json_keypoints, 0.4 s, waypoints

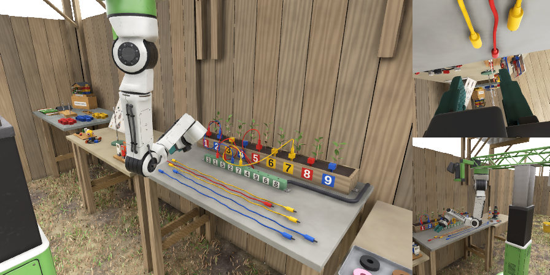R 677 281 73, 1 79 -62, -100 1 0, 44. Base. Camera -93 -712 538, 68 67 -30, 70 -72 -2
{"arm": {"points": [675.6, 186.2, 146.7, 709.2, 280.4, 72.9, 644.7, 281.2, 72.8]}, "base": [0.0, 0.0, 0.000]}

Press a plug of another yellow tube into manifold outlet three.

{"arm": {"points": [675.9, 187.1, 142.2, 697.3, 281.5, 68.4, 656.8, 281.9, 68.3]}, "base": [0.0, 0.1, 0.000]}
